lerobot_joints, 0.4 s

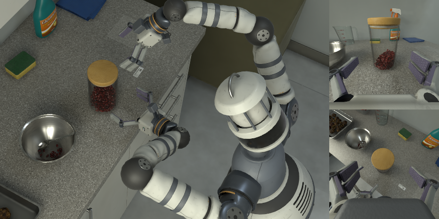R joints 165 15 42 66 155 58 173, 536 -71 267, 52 38 -76, 59 -81 0, 120. L joints 129 15 63 125 16 88 119, 491 -12 93, 97 -19 -12, -19 -98 0, 120. Torso joints 417. Camera -9 906 1588, 21 -53 -82, -88 -47 8
{"right_j1.pos": 165.3, "right_j2.pos": 14.7, "right_j3.pos": 42.2, "right_j4.pos": 66.1, "right_j5.pos": 154.6, "right_j6.pos": 58.5, "right_j7.pos": 172.8, "right_grip.pos": 100, "left_j1.pos": 129.1, "left_j2.pos": 14.7, "left_j3.pos": 63.3, "left_j4.pos": 125.2, "left_j5.pos": 16.4, "left_j6.pos": 87.7, "left_j7.pos": 119.3, "left_grip.pos": 100, "t1.pos": 417.0}

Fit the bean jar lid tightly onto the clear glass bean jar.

{"right_j1.pos": 165.0, "right_j2.pos": 14.7, "right_j3.pos": 42.2, "right_j4.pos": 65.9, "right_j5.pos": 154.6, "right_j6.pos": 58.6, "right_j7.pos": 172.7, "right_grip.pos": 100, "left_j1.pos": 129.0, "left_j2.pos": 14.4, "left_j3.pos": 63.3, "left_j4.pos": 125.0, "left_j5.pos": 16.5, "left_j6.pos": 87.8, "left_j7.pos": 119.3, "left_grip.pos": 100, "t1.pos": 417.0}
